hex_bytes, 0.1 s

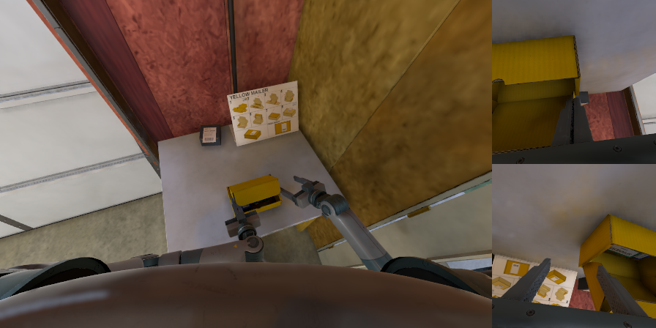R 197 776 386, -41 64 65, -84 0 -54, 91. L -54 785 307, -30 44 85, -94 3 -35, 2. Base. Head 0 57. Camera 893, 0 84 54, 100 0 0

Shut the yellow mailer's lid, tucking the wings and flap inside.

7E77857C38068137FE4A880780580180C7E9804FF1800800800800800
